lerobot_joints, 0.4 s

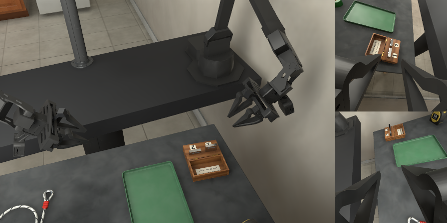R joints 40 12 103 53 41 98, 373 -72 170, 5 73 -68, 100 -6 1, 40. L joints -1 16 104 45 76 62, 434 336 134, -12 -69 -71, -99 15 2, 38. Camera 1028 -60 766, -72 24 -65, 35 94 -4
{"right_j1.pos": 39.6, "right_j2.pos": 12.5, "right_j3.pos": 103.5, "right_j4.pos": 53.3, "right_j5.pos": 41.4, "right_j6.pos": 98.0, "right_grip.pos": 61, "left_j1.pos": -0.9, "left_j2.pos": 16.1, "left_j3.pos": 104.4, "left_j4.pos": 45.2, "left_j5.pos": 75.5, "left_j6.pos": 62.5, "left_grip.pos": 58}

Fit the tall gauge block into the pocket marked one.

{"right_j1.pos": 39.6, "right_j2.pos": 12.4, "right_j3.pos": 103.5, "right_j4.pos": 53.3, "right_j5.pos": 41.4, "right_j6.pos": 98.0, "right_grip.pos": 60, "left_j1.pos": -2.4, "left_j2.pos": 15.1, "left_j3.pos": 102.6, "left_j4.pos": 43.9, "left_j5.pos": 78.3, "left_j6.pos": 64.0, "left_grip.pos": 62}
